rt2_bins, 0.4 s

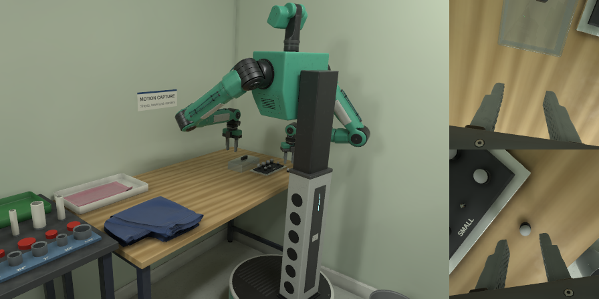R 233 -278 70, 9 -6 -99, -50 -87 0, 36. L 439 8 147, 0 0 -100, -97 -25 0, 47. Base. Camera -1026 1310 702, 73 -62 -27, -64 -77 3

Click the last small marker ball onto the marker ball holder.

0 127 127 123 128 128 128 172 128 128 128 128 128 128 147 128 128 128
